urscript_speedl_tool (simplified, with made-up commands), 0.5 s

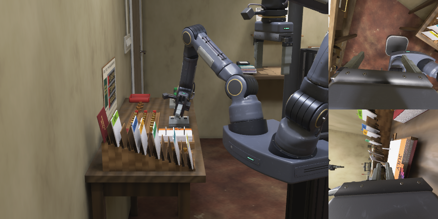R 54 501 1812, -20 30 -93, -19 92 34, 13. L 289 175 1116, 0 100 0, -37 0 93, 110. Base. Camera 619, 0 25 97, 100 1 0

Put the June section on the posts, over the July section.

right: speedl(in_tool([0.103, -0.113, 0.143, -0.24, -0.64, -0.78]), a=5)
right: rq_move(225)
left: speedl(in_tool([0.000, -0.001, 0.000, 0.00, 0.00, 0.00]), a=5)
left: rq_move(0)
set_base([0.000, 0.000, 0.000])
